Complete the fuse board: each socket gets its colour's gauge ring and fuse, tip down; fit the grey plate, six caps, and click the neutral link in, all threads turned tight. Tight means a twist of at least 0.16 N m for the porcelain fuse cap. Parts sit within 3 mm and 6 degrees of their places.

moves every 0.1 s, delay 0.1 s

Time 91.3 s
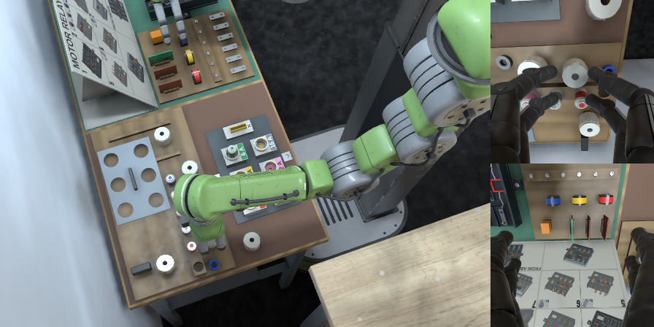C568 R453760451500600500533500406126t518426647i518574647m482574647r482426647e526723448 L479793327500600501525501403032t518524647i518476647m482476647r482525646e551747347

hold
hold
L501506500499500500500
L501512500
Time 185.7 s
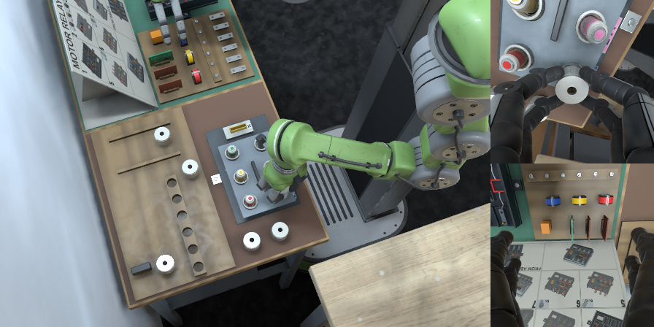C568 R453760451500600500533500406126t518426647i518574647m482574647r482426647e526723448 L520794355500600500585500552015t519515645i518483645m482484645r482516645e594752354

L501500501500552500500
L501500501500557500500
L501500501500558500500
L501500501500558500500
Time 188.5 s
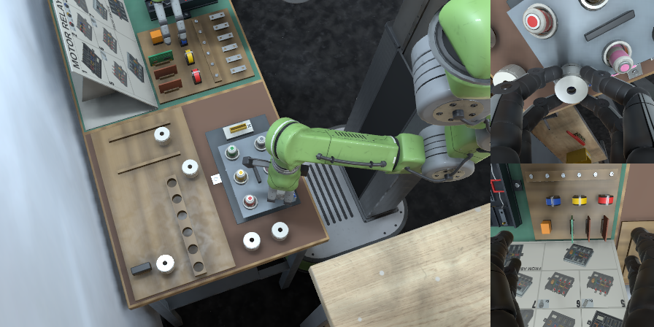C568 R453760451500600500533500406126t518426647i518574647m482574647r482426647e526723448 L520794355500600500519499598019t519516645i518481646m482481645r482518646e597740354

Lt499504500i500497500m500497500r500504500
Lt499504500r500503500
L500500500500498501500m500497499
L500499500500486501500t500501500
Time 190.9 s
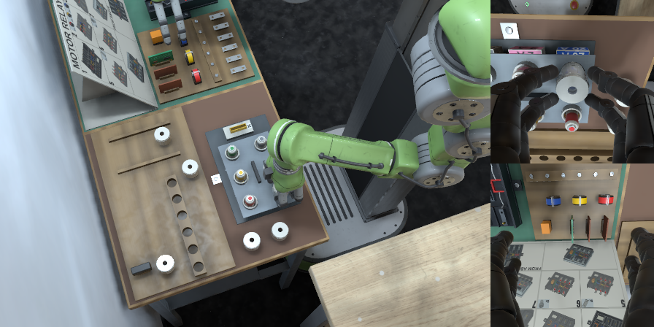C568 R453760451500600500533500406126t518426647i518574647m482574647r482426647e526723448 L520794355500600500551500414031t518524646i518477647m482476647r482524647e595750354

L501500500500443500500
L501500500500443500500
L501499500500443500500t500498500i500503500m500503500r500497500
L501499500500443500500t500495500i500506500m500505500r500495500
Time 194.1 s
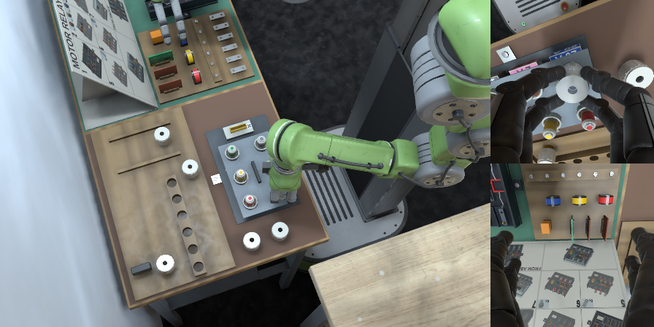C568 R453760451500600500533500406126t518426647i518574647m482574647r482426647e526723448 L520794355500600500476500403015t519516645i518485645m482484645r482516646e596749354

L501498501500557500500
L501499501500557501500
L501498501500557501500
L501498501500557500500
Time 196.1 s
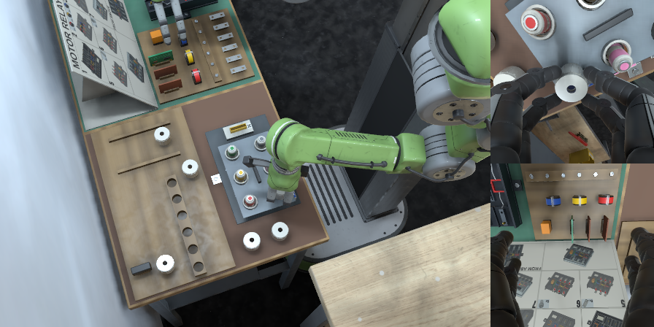C568 R453760451500600500533500406126t518426647i518574647m482574647r482426647e526723448 L520794355500600500519500598025t519521646i518480646m482479645r482520646e597740354

L501500500500490500500i500499500
L501500500500476500500t500501500i500498500m500499501r500502500
L501500500500461500500t500502501i500498501m500499501
L501500500500450500500i500498501m500498501r500502500
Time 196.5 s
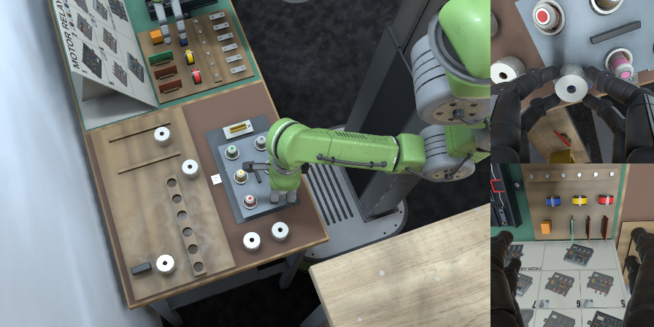C568 R453760451500600500533500406126t518426647i518574647m482574647r482426647e526723448 L520794355500600500486500599027t519521646i518478646m482478646r482522646e597741354

L501500500500445500500t499502501
L501500500500443500500i500499500
L501499500500443500500
L501499500500443500500t500501500
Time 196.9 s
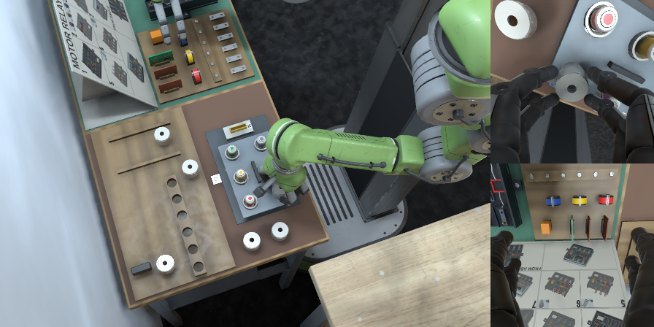C568 R453760451500600500533500406126t518426647i518574647m482574647r482426647e526723448 L520794355499600500418500557030t518523647i518477646m482477646r482523646e597744353

L501500500500443500500
L501500500501443500500
L501500500501443500500r500501500
L500499500500443499500
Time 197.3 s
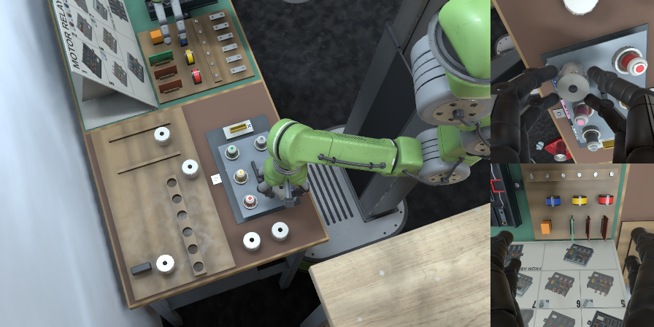C568 R453760451500600500533500406126t518426647i518574647m482574647r482426647e526723448 L520795355499600501403499476031t518524647i518476646m482477646r482523646e597746354

L500499500500443499500
L500500500500443500500
L501500500500443500500
L501500500500443500500
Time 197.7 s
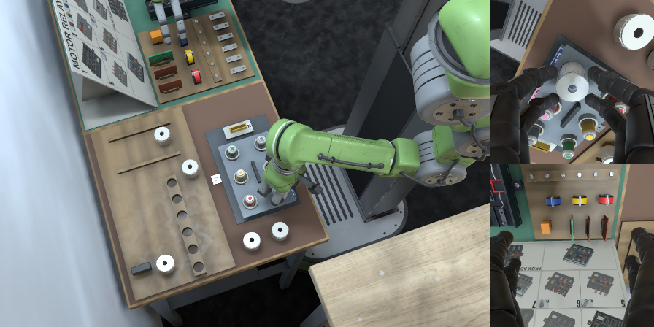C568 R453760451500600500533500406126t518426647i518574647m482574647r482426647e526723448 L520795355500600500454500411031t518524647i518476646m482477646r482524646e596748354

L501499500500443500500
L501499500501443500500
L501500500500443500500
L501500500500443499500
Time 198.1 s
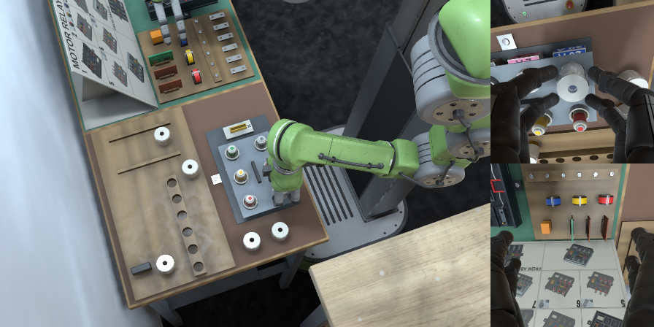C568 R453760451500600500533500406126t518426647i518574647m482574647r482426647e526723448 L520795355500600500545500411031t518524647i518476646m482477646r482524646e596750354

L501500501501443500500
L501500500500443500500
L501500500500443500500
L500499500500443500500t500499500
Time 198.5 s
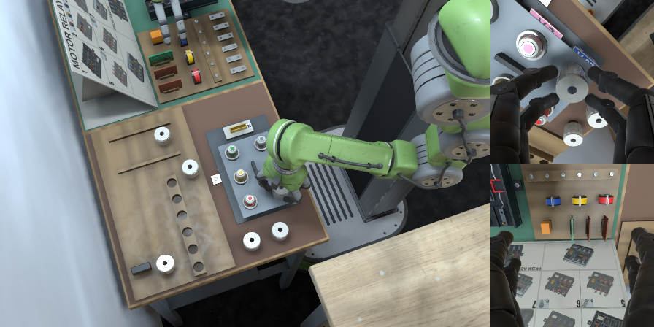C568 R453760451500600500533500406126t518426647i518574647m482574647r482426647e526723448 L520795355500600500594500465031t518524647i518476646m482477646r482524646e595751353

L501499500501443500500t500495500i500504500m500504500r500496500
L501500500500443500500
L501500500500450500500t500495500i500504500m500504500
L501499500500459500500t500496500i500504500m500504500r500496500
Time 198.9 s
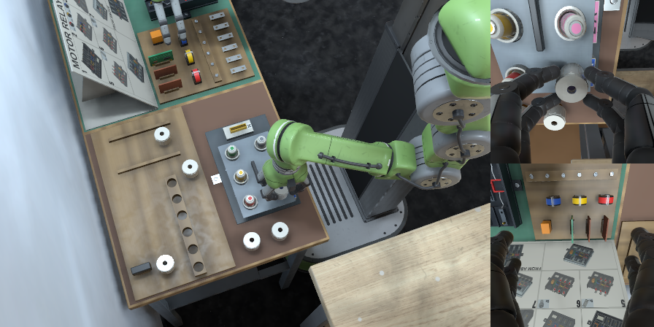C568 R453760451500600500533500406126t518426647i518574647m482574647r482426647e526723448 L520794355500600500590500544023t518519647i518480646m482480646r482521646e595752353

L501500500500475500500i500504500m500504500r500496500
L501500500500490500500t500496499i500505499m500506499r500495499
Lt500491496i500511496m500513495r500489496
Lt500490496i500513495m500516494r500487495
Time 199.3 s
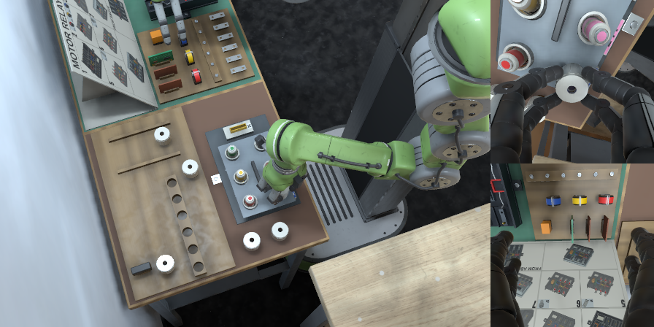C568 R453760451500600500533500406126t518426647i518574647m482574647r482426647e526723448 L520795355500600500577500563016t518516646i518483646m482482646r482517646e595752354

Lt500493497i500510496m500512495r500490496
Li500510496m500512495r500490496
L501499500500504500500
L501499500500518500500r500489496
L502499500500534500500
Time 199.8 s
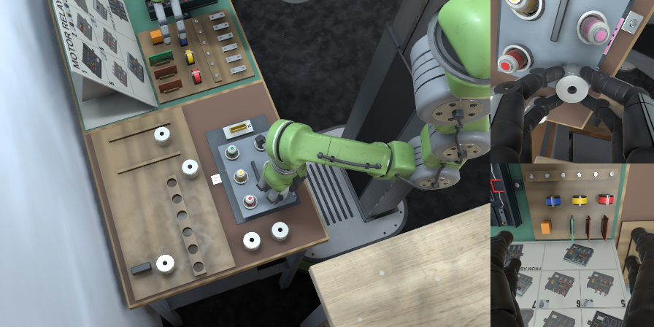C568 R453760451500600500533500406126t518426647i518574647m482574647r482426647e526723448 L520795355500600500584500554016t519515646i518484646m482483646r482518646e595752354

L502499500500548501500
L501499500500556501500t500492497i500512495m500513495r500487495
L501499500500559500500t500491496i500514494m500515494r500485494
L501499500500559500500t500490495i500516493m500517493r500483493
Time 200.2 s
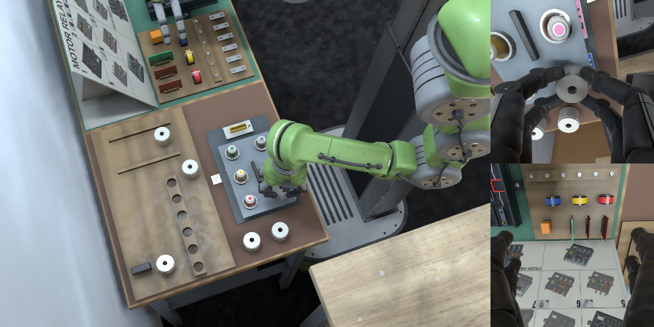C568 R453760451500600500533500406126t518426647i518574647m482574647r482426647e526723448 L520795355500600500598500480015t519515646i518484645m482483646r482517645e595751354

L501499500500559500500t499490496i500516494
L501499500500560501500m500517493
L501499501500560501500
L501499500500559500500
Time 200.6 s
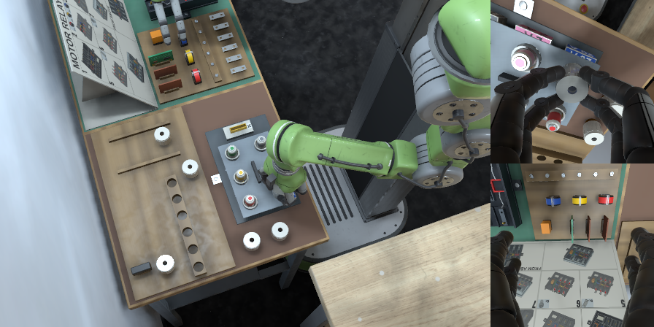C568 R453760451500600500533500406126t518426647i518574647m482574647r482426647e526723448 L520795355500600500546501411014t519515645i518485645m482483645r482517645e596750354

L501499500500559500500i500515494
L500499501500559501500
L500499501500559501500
L501499501500560500500
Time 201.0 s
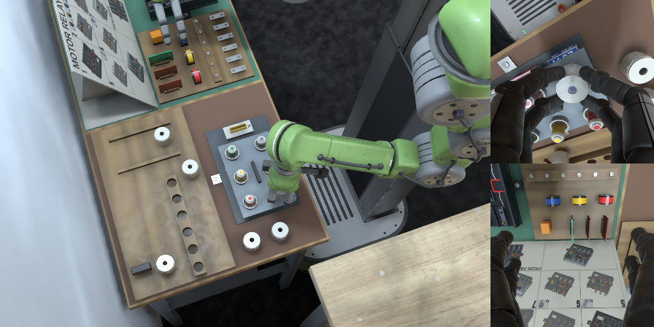C568 R453760451500600500533500406126t518426647i518574647m482574647r482426647e526723448 L520795355500600501462500408014t519515645i518485645m482483645r482517645e596748354

L501499501500560500500
L500499501500560501500
L501499501500559501500
L501499501500559501500
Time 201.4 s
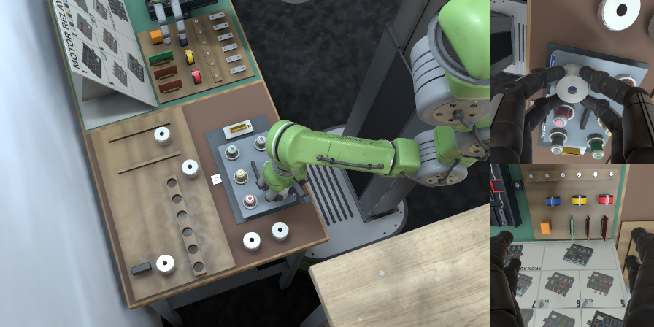C568 R453760451500600500533500406126t518426647i518574647m482574647r482426647e526723448 L520795355500600500404500471014t519515645i518485645m482483645r482517645e596746354

L501499501500559500500
L501499501500558500500
L501499502500552500500
L501499502500543501500
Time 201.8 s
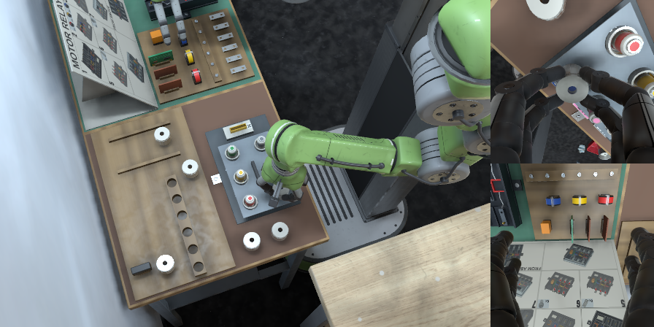C568 R453760451500600500533500406126t518426647i518574647m482574647r482426647e526723448 L520795355500600500414500551014t519514645i518484645m482483645r482517645e596744354

L501499501500531501500
L502499501500522500500
L501499501500518500500
L501499501501516500500
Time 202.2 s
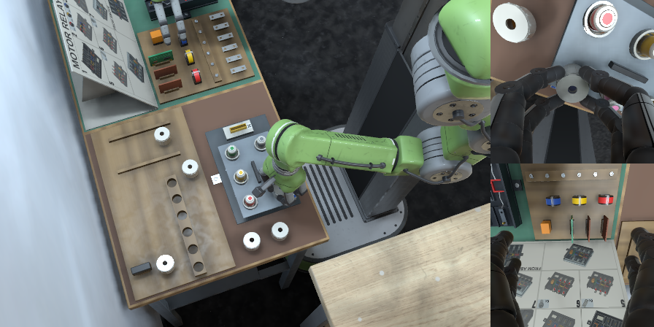C568 R453760451500600500533500406126t518426647i518574647m482574647r482426647e526723448 L520795355500600500441500581013t520513645i518484645m482484645r482517645e597743353

L501499501501512500500
L501499501500509500500i500514494m500514494r500485494
L501499501500507500500t498493497r500486495
L501499501500506500500i500513495m500513495r500487495
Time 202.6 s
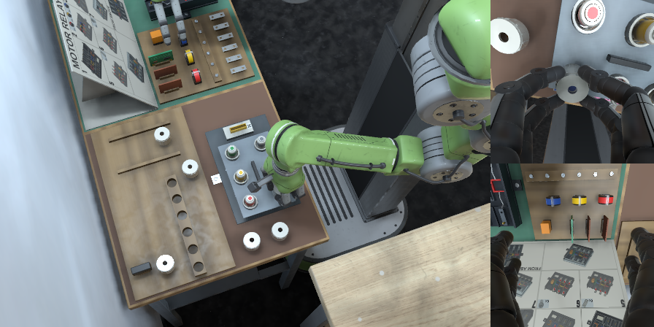C568 R453760451500600500533500406126t518426647i518574647m482574647r482426647e526723448 L520795355500600500451500587013t520513645i518484645m482484645r482517645e597742354

L501499501500506500500i500512495
L501499501500506500500
L501499501500507500500t498494497m500512495
L501499501500507500500r500488496
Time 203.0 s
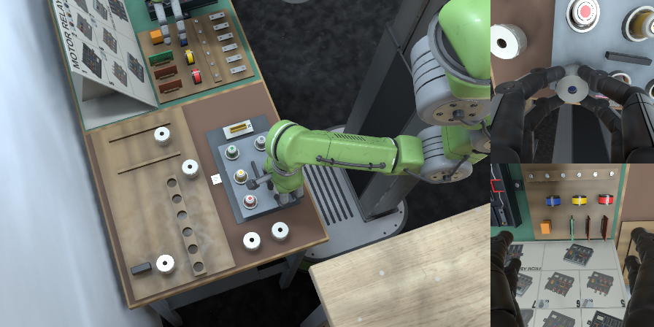C568 R453760451500600500533500406126t518426647i518574647m482574647r482426647e526723448 L520795355500600500458500591012t520512645i518484645m482484645r482517645e597742354

L501499501500507500500t498495498i500511496m500511496
L501499500500500500500
hold
hold
